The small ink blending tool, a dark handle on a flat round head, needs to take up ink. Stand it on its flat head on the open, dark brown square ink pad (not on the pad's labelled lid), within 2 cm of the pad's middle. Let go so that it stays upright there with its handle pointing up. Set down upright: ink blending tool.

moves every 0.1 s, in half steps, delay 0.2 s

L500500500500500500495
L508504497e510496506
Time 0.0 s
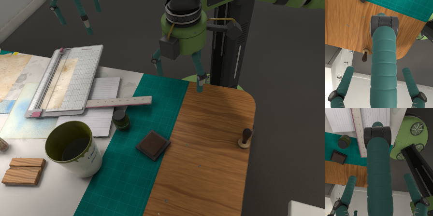C553 R439588392500600500456500590102e437543460 L502599347500600500455500589102e571553341

L522510490500500500492e528480519
L546520481e554458542
L570530471500500500493
L593540464
L608548459500500500493
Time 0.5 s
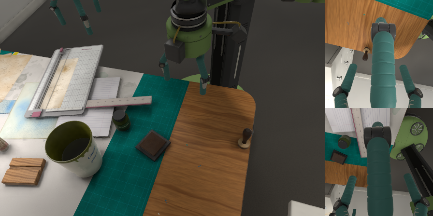C553 R438588392500600500456500590102e437543460 L507601344500600500456500590083e577549346

L616556455
L618564457500498500494
L611572459
L600576462500498500497
L580578469
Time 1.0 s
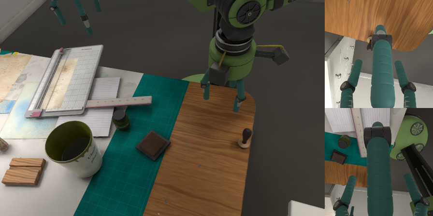C553 R439588392500600500456500590102e436543460 L528612336500600500455500589070e592541361

L561574476
L540564485
L524552491
L511536496
L506520500500500500497
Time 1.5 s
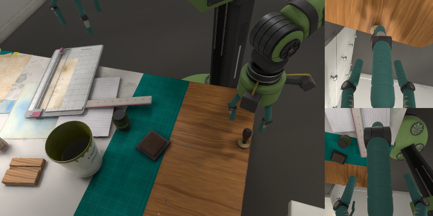C553 R439588392500600500456500590102e436543460 L540626331500600500455500589067e595541365

hold
hold
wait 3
L497514497
L497530495498500499489
L495552493
